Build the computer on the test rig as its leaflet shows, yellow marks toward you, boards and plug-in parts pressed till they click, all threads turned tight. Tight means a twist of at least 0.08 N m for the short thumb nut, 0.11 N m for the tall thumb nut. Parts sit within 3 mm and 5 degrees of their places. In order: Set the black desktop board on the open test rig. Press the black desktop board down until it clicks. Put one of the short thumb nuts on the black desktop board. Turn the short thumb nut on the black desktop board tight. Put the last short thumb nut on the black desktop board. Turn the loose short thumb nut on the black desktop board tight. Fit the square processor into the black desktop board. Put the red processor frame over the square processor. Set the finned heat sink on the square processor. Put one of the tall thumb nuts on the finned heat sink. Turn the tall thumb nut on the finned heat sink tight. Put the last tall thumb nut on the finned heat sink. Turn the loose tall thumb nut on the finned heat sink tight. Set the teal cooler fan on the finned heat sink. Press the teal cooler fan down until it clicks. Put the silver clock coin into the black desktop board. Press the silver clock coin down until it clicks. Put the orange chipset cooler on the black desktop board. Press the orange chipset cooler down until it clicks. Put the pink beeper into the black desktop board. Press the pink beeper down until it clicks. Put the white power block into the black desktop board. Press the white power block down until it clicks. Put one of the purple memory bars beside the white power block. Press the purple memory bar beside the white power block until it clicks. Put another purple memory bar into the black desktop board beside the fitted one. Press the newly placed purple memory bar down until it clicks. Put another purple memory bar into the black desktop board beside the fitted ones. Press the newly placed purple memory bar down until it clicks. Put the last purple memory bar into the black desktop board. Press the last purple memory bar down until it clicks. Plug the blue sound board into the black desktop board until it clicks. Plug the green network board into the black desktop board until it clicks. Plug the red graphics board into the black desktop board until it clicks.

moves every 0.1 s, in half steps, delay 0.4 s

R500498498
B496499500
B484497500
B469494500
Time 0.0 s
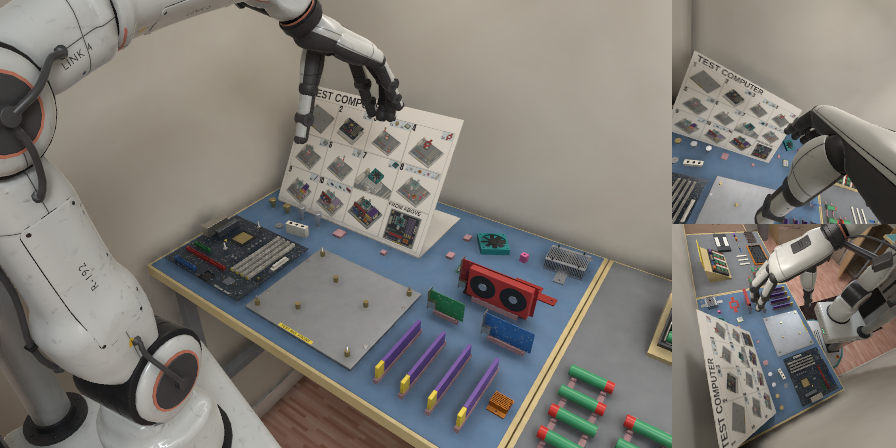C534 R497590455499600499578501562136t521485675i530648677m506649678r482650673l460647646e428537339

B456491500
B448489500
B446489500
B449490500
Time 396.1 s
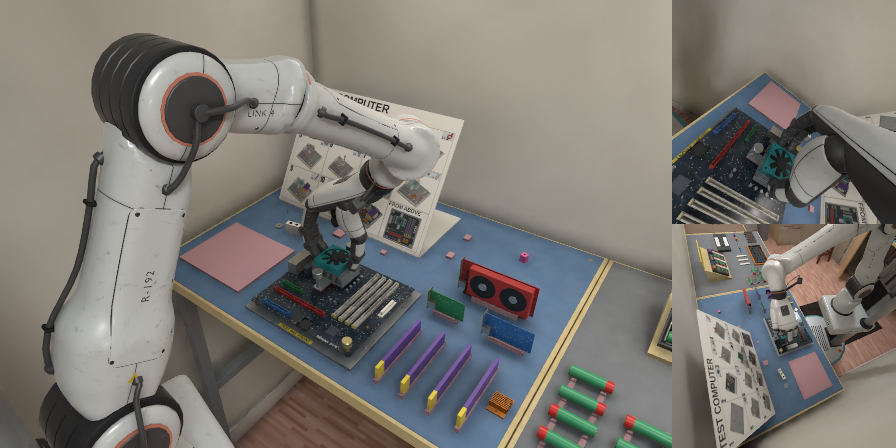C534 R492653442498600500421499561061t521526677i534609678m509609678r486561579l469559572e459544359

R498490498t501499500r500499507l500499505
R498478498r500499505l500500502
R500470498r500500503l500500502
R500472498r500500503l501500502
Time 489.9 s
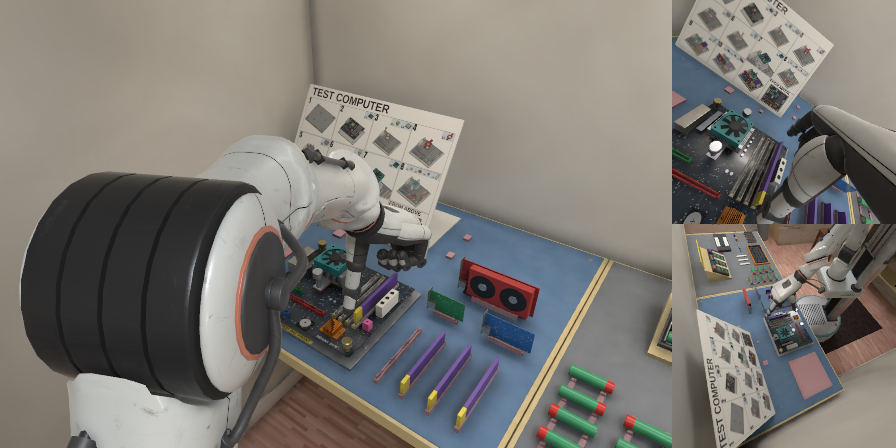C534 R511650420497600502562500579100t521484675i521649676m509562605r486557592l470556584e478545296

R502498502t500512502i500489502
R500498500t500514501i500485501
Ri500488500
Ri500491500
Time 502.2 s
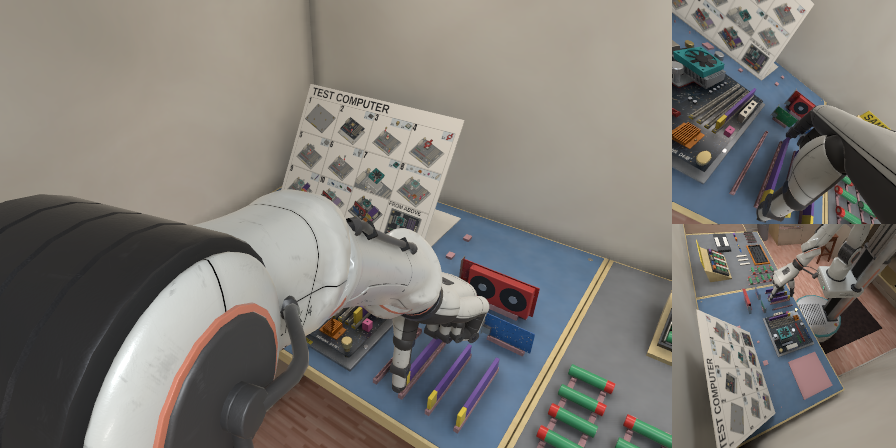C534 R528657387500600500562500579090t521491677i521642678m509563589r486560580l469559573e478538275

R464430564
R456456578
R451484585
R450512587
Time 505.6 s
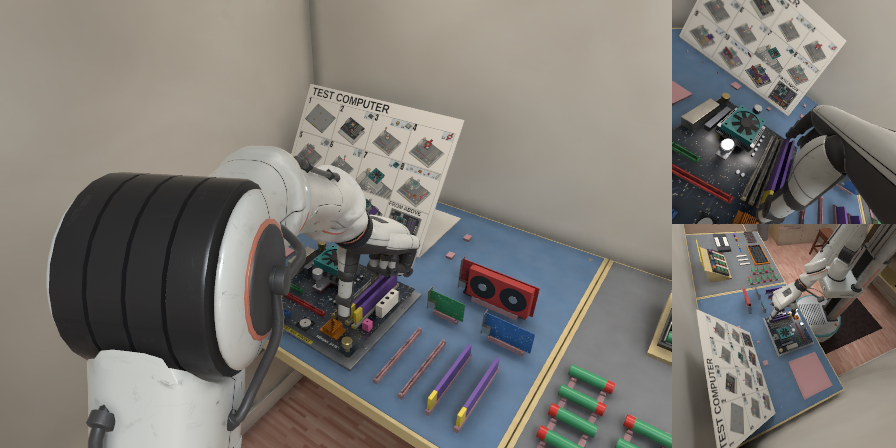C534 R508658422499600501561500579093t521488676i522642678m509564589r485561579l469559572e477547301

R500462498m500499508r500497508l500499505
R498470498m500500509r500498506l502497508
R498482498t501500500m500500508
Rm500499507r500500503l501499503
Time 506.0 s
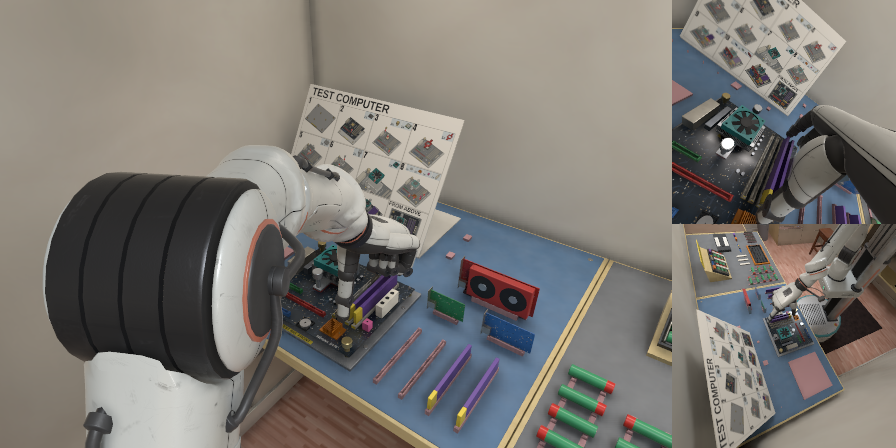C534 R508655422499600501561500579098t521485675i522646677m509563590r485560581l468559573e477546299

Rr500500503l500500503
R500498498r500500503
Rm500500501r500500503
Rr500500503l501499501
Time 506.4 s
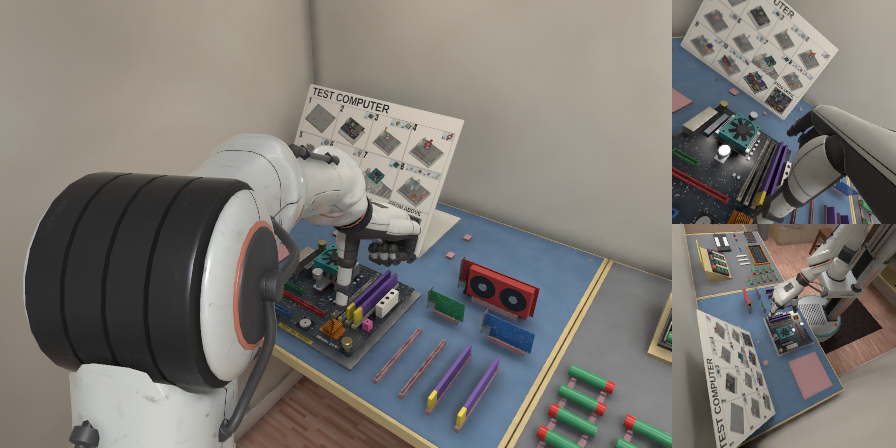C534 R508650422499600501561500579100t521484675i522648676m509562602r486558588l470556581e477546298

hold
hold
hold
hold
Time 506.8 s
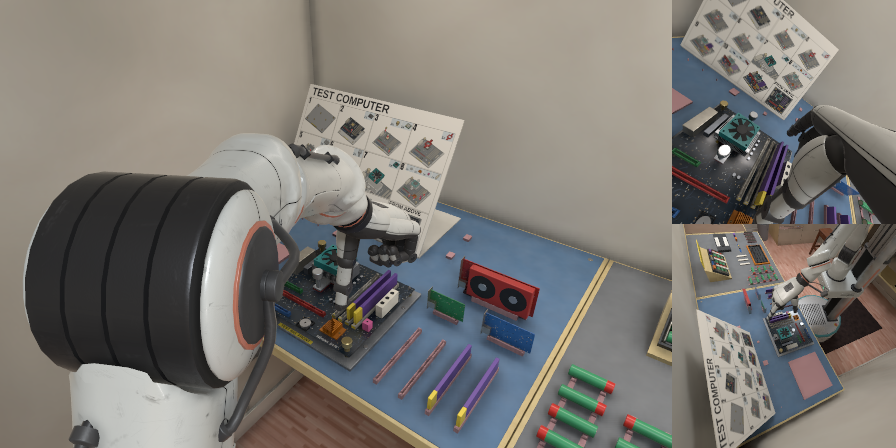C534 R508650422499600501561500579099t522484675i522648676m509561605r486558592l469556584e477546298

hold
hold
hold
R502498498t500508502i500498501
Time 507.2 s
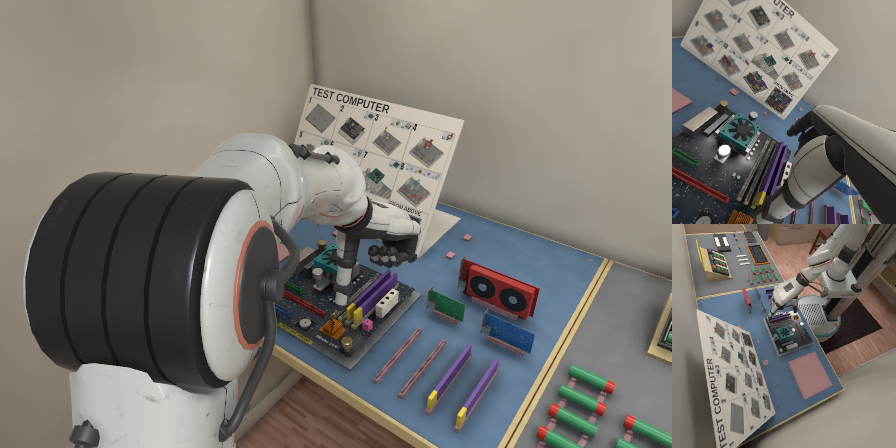C534 R508650422499600501561500579099t522484675i522648676m509562605r486558593l470555585e477546298

R504496501498502500500t500513502i500492502
Rt500516501i500488502
R500498500t500511500i500490500
Rt500509499i500496498
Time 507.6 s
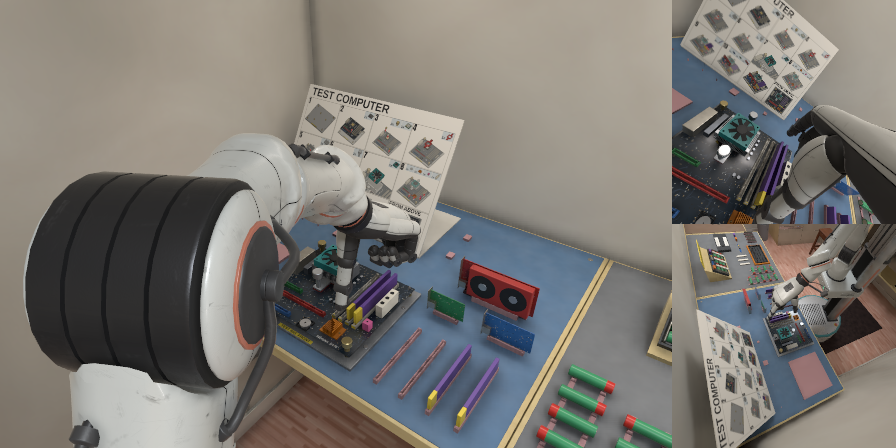C534 R508650422499600501561500579099t522484675i522648676m509562605r486558593l470555585e477546298

Rt500504500
Rt500506500i500495499
hold
Ri500495500
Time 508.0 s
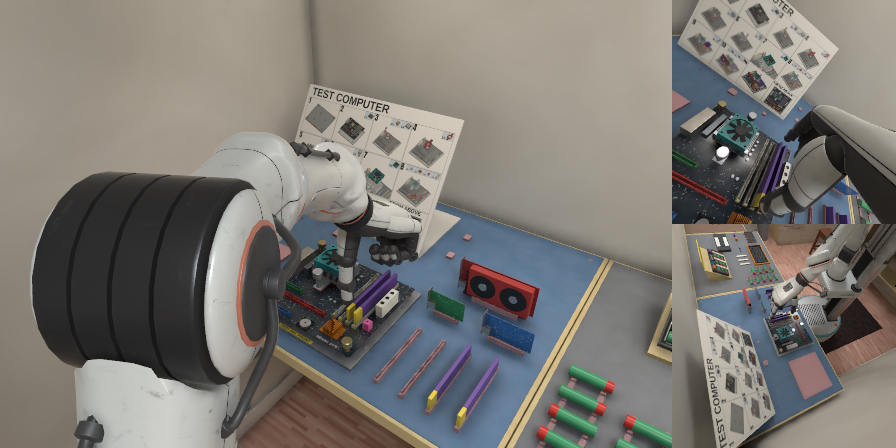C534 R509650423499600500562500579073t522502677i522632680m509562605r486558593l470555585e477546299

R498500498t500503500i500496500
R499512496t500517500i500483500m500500497r500500498l500501497
R501524496t500503500i500496500m500501500r500500501l501500500
R501526496t500496500i500503500m500500501l500500501
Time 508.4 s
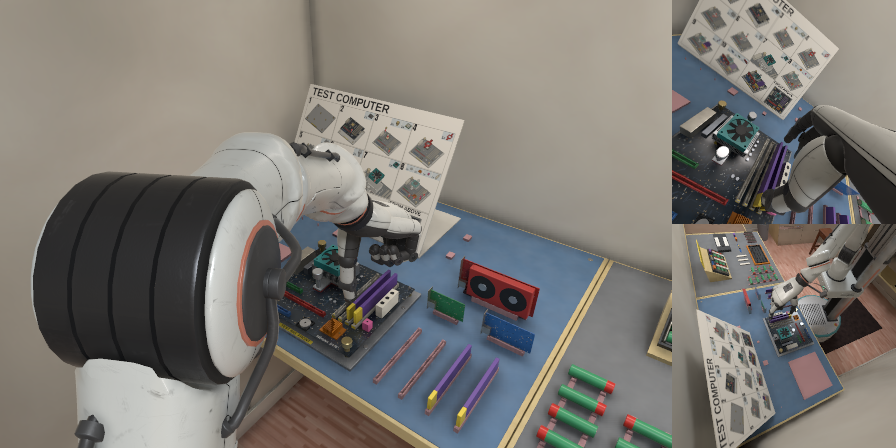C534 R509650423499600500562500579064t522509677i522627678m509562605r486558593l470555585e477546299

R501520496t499491500
R500524492t499492500i499507500
R500532492
R500538492t500495500i500504500l501500500
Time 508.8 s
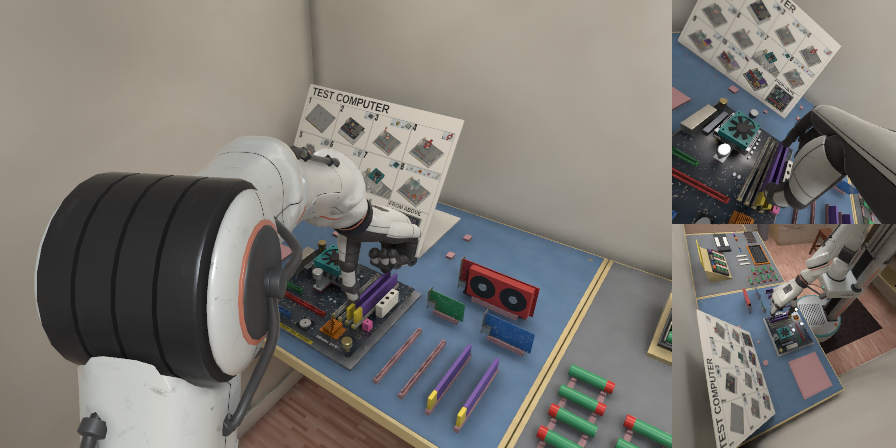C534 R509654423499600500562500579050t522517677i522616678m509562604r486557593l470555584e477547300

R502542490
Rt500498500
R502542490496500499500i501500500
Rt500504500i501495500m500500499r500500499l500500499
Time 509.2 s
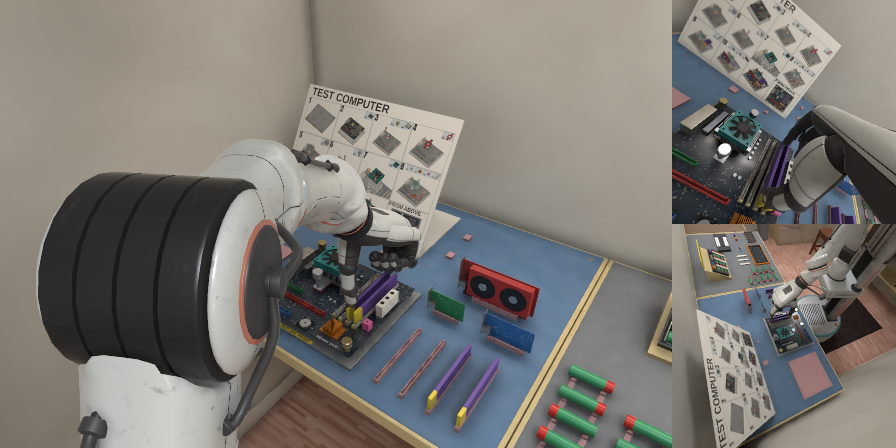C534 R508654423500600502562499579062t521509677i521624678m509562606r486558594l469555585e477547300

Rt500510500i500489500m500500496r500500496l500500497
R500536490t501512501i501486501m500499496r500500497l501500497
R500526490t500506501i500492501
R502512492t500495501i500502501m500500502r500500502l500500501
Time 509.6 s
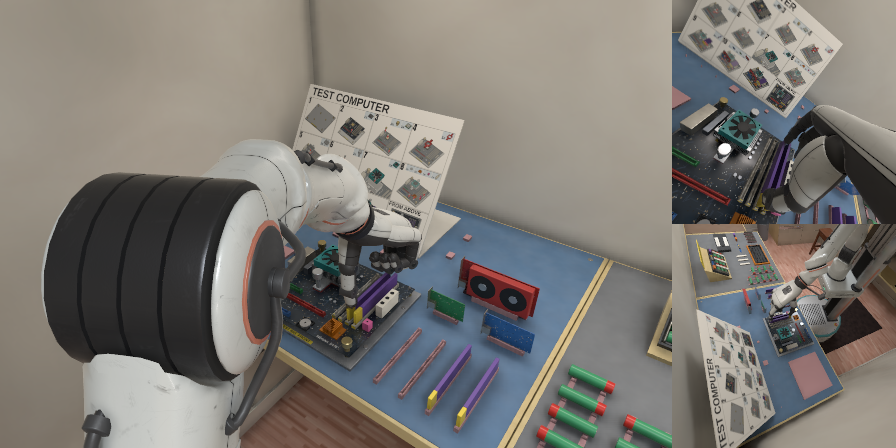C534 R508654423498600499561502579063t521509676i521627678m509562606r486558594l470555585e478548301

R501498494t500486500i500509500m500501504r500500503l500500502
R501484496t500484500i500510500l500500502
R500474498t500487499i500511499
R500474498t500496500i500504500
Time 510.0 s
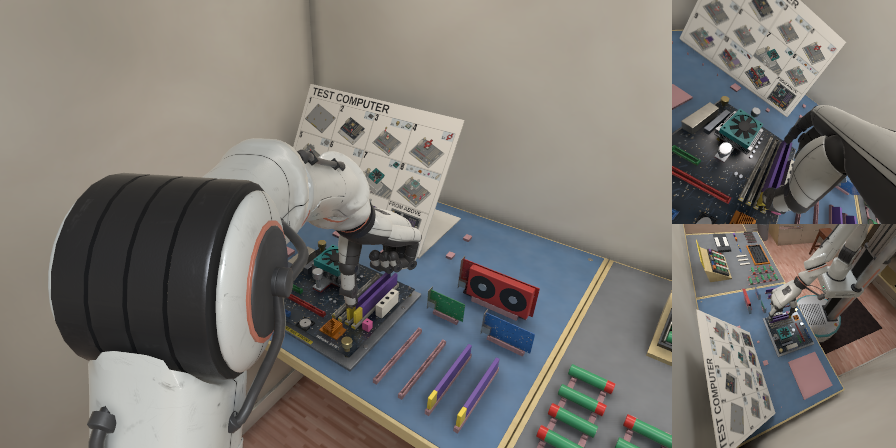C534 R508654423497600499561503579062t521511677i521628678m509561602r486557591l470555582e478548301

R500486498t500501500i501500500
Rt500502500i500498500
hold
hold
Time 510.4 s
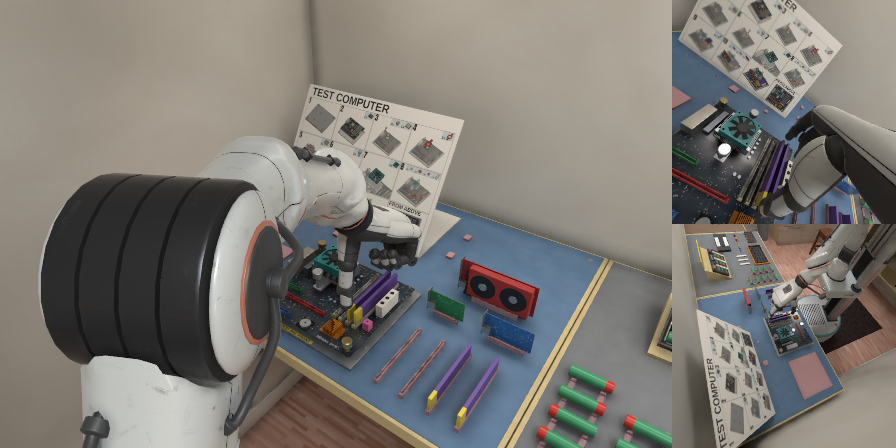C534 R508652423499600499562501579083t521495677i521638678m509562605r486557594l470555584e477547299

R501480496t500497500i500502500
R504462491t500492500i500508500
R521462470t500489499i500510499
R539480443i500507499
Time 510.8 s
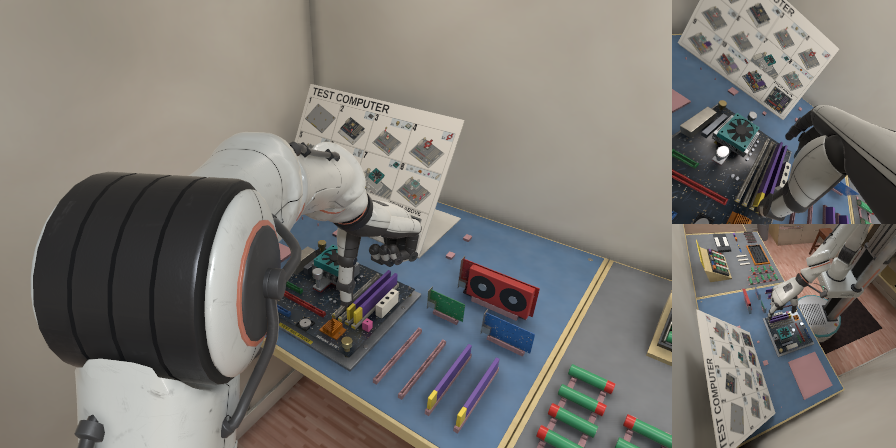C534 R509650423500600500562501579082t521496677i521637678m509562606r486557594l470555584e477546299

R554500422
R560512413
R560520413
R560520413
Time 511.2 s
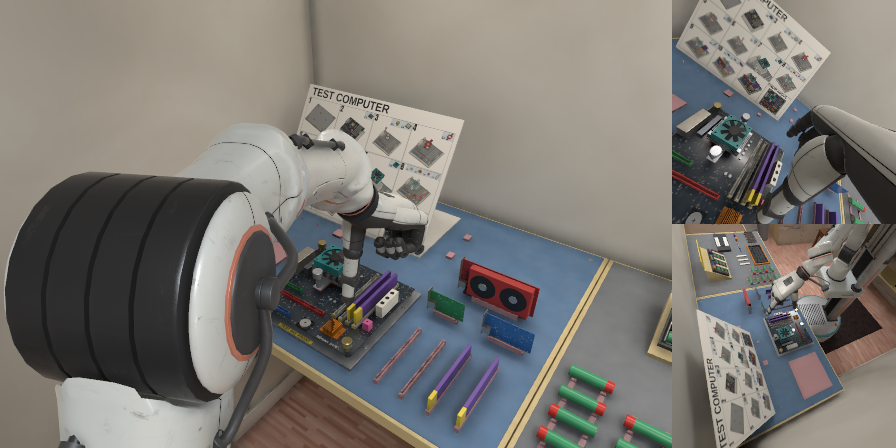C534 R513644417500600500562500579098t521485675i521648676m509562606r486557594l470555584e477543292

R562522411
R560520415
R556520420
R550516429
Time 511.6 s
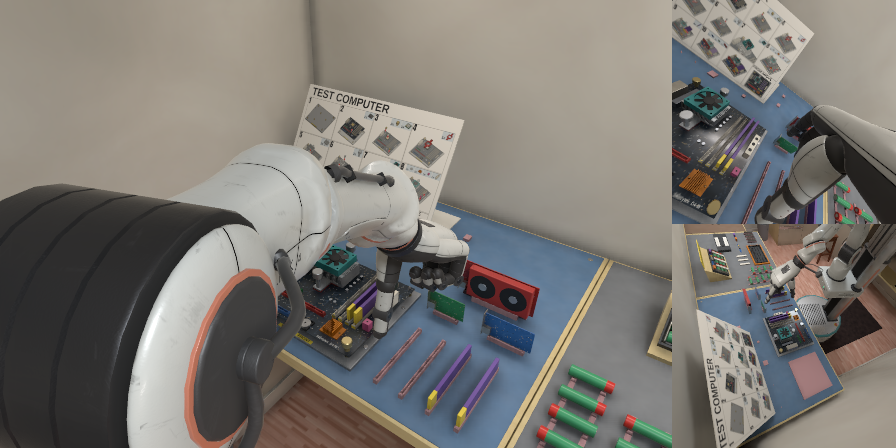C534 R527648398499600500561500579099t521484675i521648676m509562606r486557594l470555584e479539281

R536510448
R524506466
R510502484
R501500494
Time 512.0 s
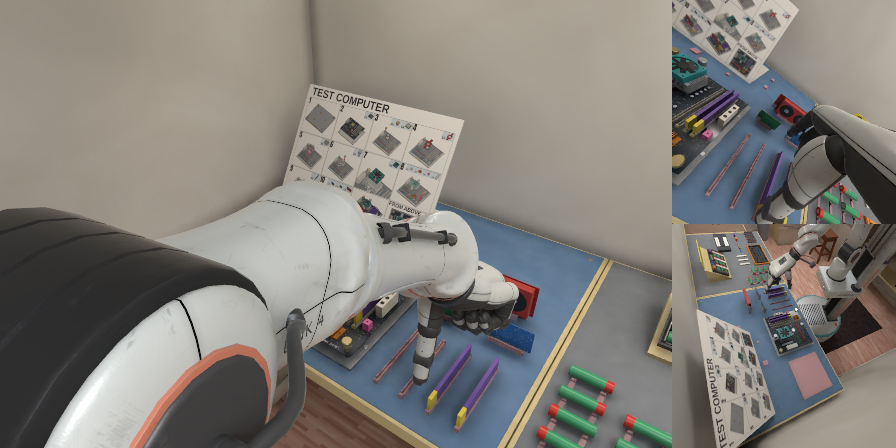C534 R538652383499600500561500579099t521484675i521648676m509562606r486557594l470555584e479538274

hold
hold
hold
hold
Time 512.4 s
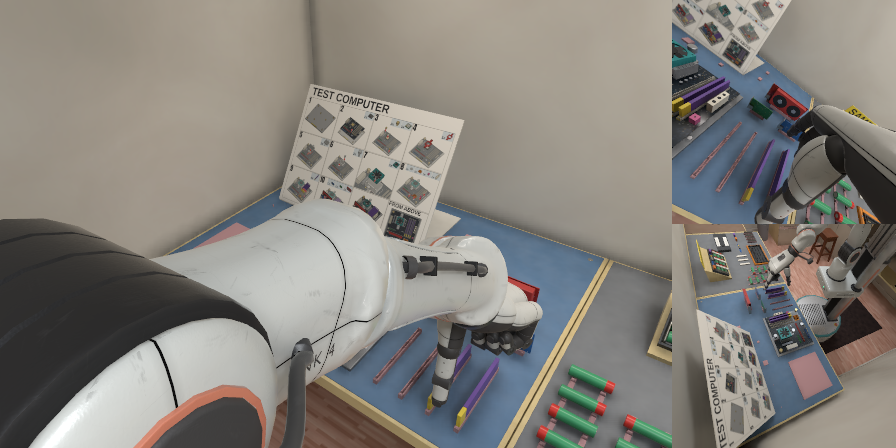C534 R542654377499600500562500579099t521484675i521648676m509562606r486557594l470555584e479537272

hold
hold
hold
hold
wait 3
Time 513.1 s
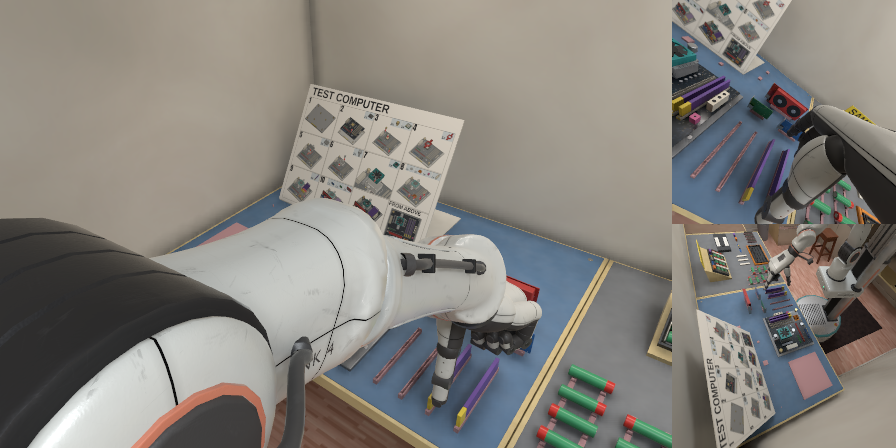C534 R542654377499600500562501579099t521484675i521648676m509562606r486557594l470555584e479537272

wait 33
R498500500
R486510507
R477520513
R479530512
R487536505
R496534501
R500524498
R500512498
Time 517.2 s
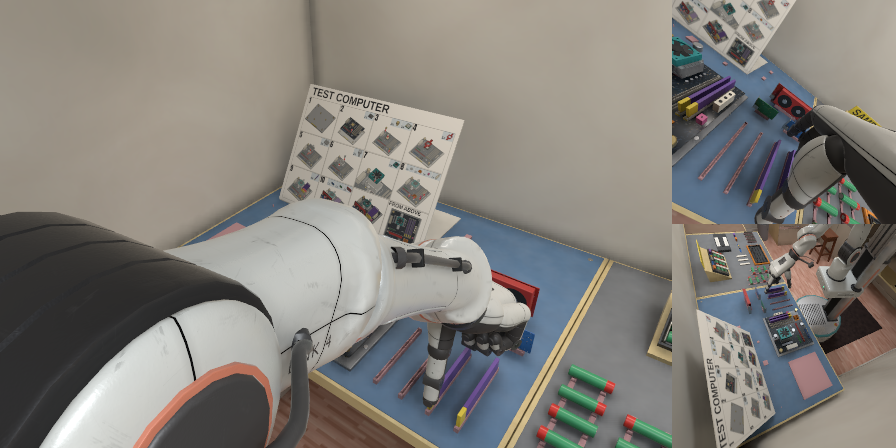C534 R539657379499600500562501579099t521484675i521648676m509562606r486557594l470555584e479538273

hold
hold
hold
hold
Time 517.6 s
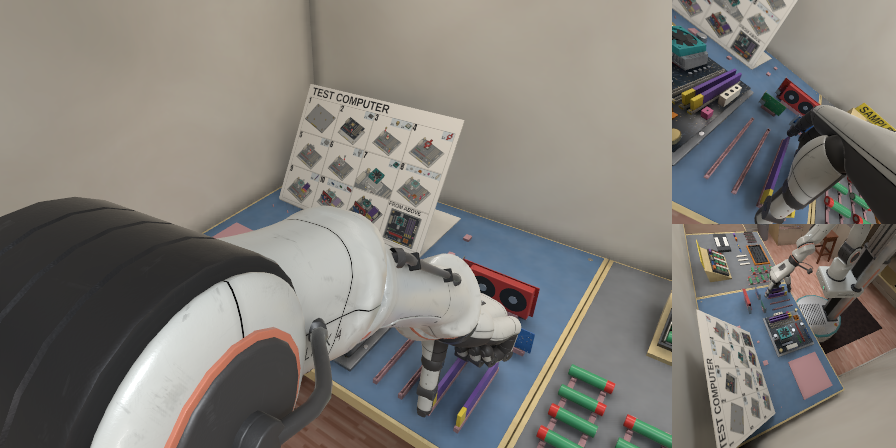C534 R538664380499600499562501579099t521484675i521648676m509562606r486557594l470555584e481539277

R498498498500500502500
Rt500509502i500491502
Rt500510502i500490502
Rt500508501i500494501
Rt500503501i500496501
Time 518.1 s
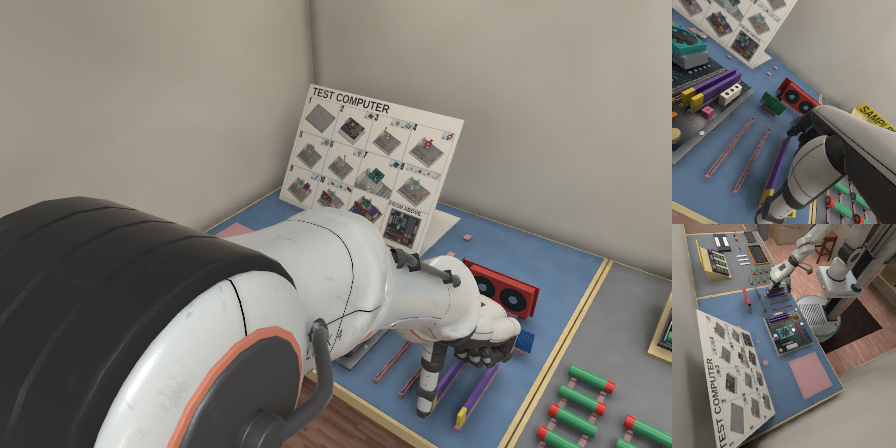C534 R538664380499600499562501579099t521484675i521648676m509562606r486557594l470555584e481539277

Rt500510502i500489503m500500497r500500498l500500498
Rt500517503i500481504m500499495r500500496l501501496
Rt501521503i501478504r500500496
Rt500520503m500500495r500500496l501501496
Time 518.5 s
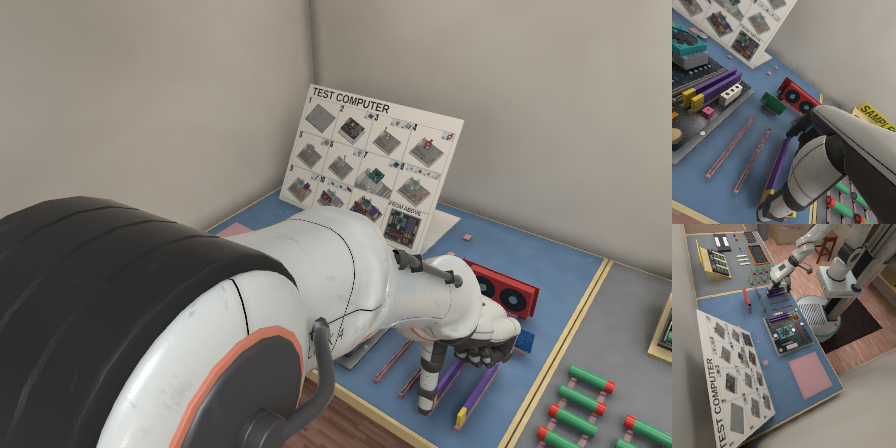C534 R538664380499600499562501579091t521490676i521643677m509562606r486557594l470555584e481539277

Rm500500495r500500496l501501497
Rm500500496r500501496l501501497
Rm500500496r500501496l500501497
Rm500500496r500501496l500501497
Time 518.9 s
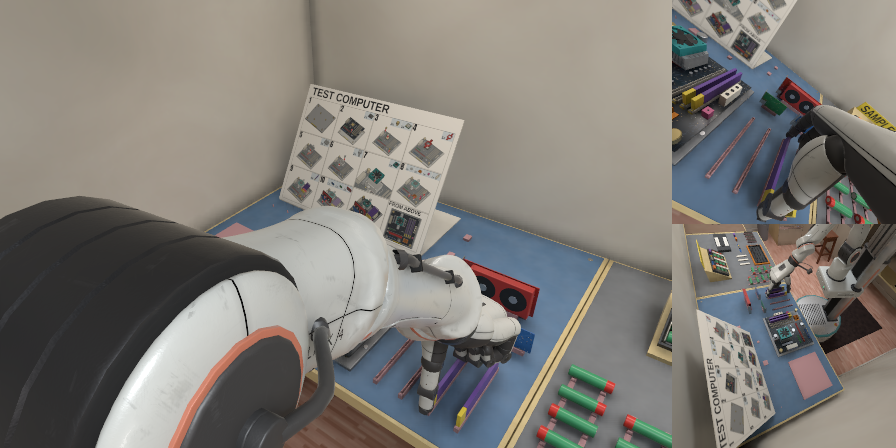C534 R538664380499600499562501579088t521492677i521642678m509561601r486557590l470556581e481539277

Rm500500496r500501496l500501497
R500494498m500501496r500501496l500501497
R500478498
R500456498m500502498r499502498
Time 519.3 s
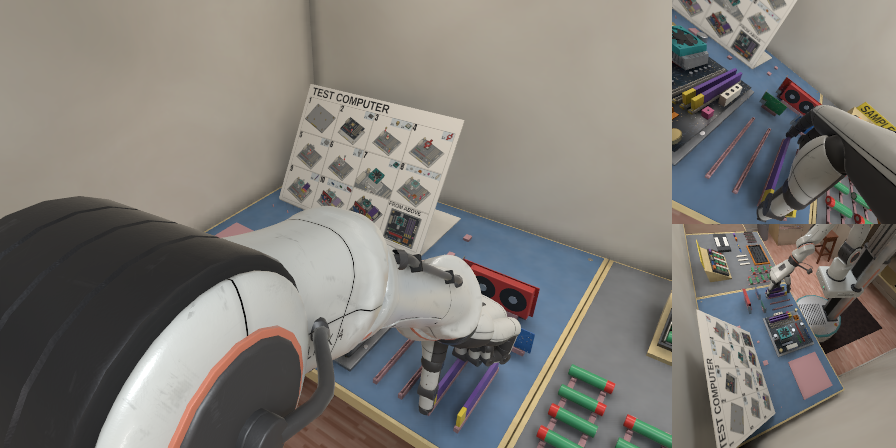C534 R538664380499600499562501579088t521492677i521642678m509561594r486558584l470558576e481539277

R498434500
R494418507
R486408517500500500500
R477402532
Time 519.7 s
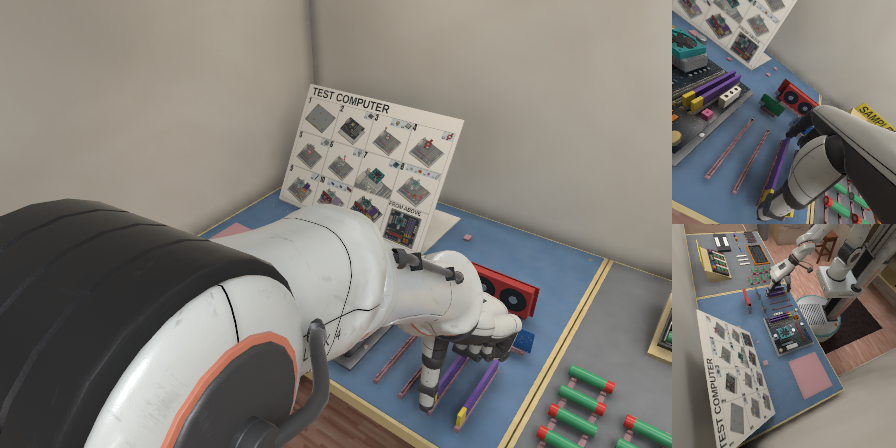C534 R538659380499600499562501579089t521492677i522642678m509563590r486559580l469559573e480538275

R463412547
R454430562
R447452572
R443468582
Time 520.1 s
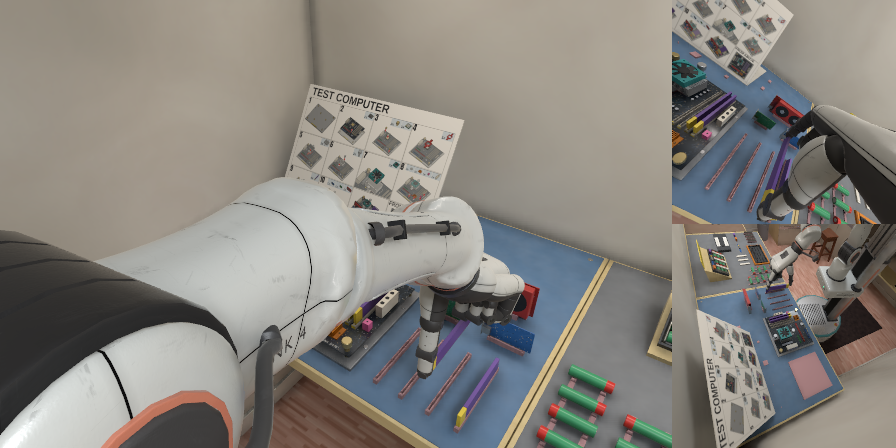C534 R535640384499600500562501579089t521492677i522642678m509564589r486560580l469559573e476537269

R440486585
R438500585
R441518581t502520503r500501499
R445538574
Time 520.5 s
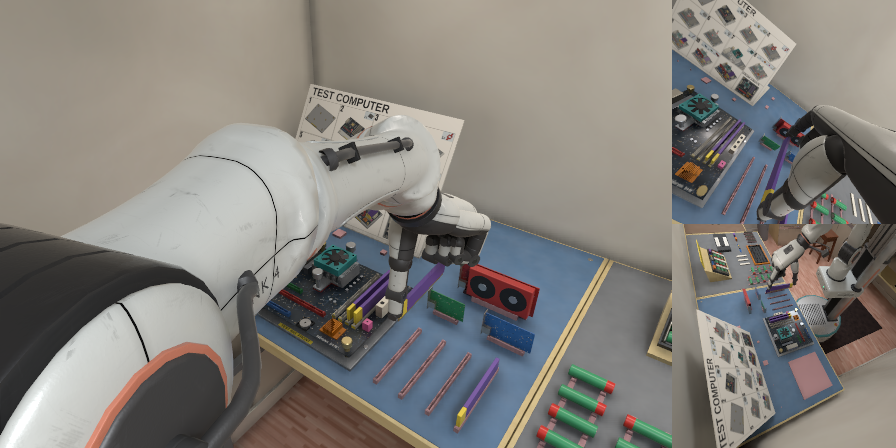C534 R524629399499600499562501579089t521492677i522642678m509564589r486560580l469559573e476538275

R456564560
R468580542
R483582523
R492574510
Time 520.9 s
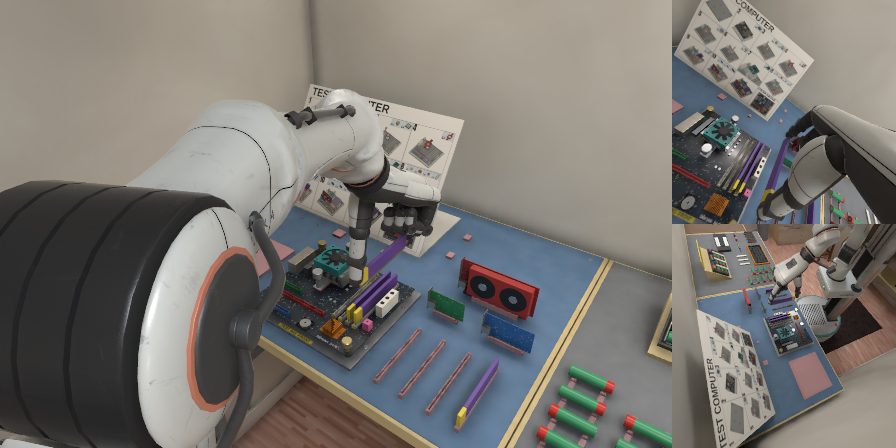C534 R510633417499600498562502579089t522492677i522642678m509564589r486561580l469559573e476542290

R498554502
R501534496
R501512496
hold
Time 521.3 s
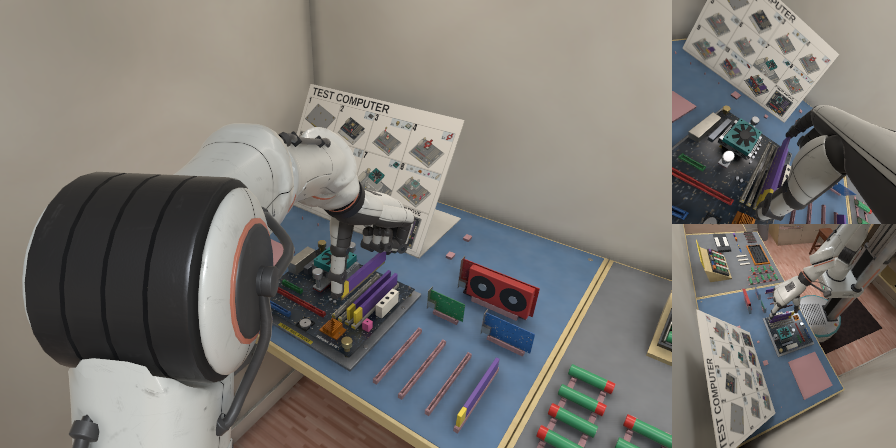C534 R505650424499600499562502579089t522492677i522641678m509564589r486561579l469559573e476547300

Rt499520503
R501498496
hold
hold
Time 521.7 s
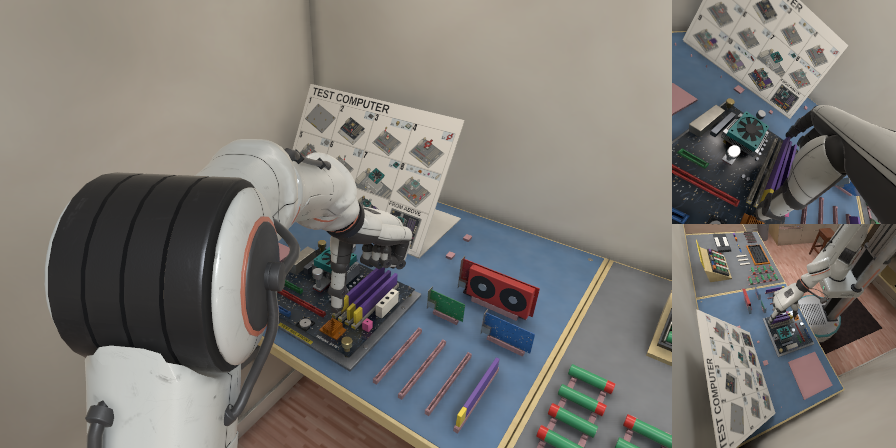C534 R505655424499600499562501579089t522492677i522641678m509564589r486561579l469559573e476548302

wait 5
R498506500
R498512500
R500514500
R500510498502500498500
hold
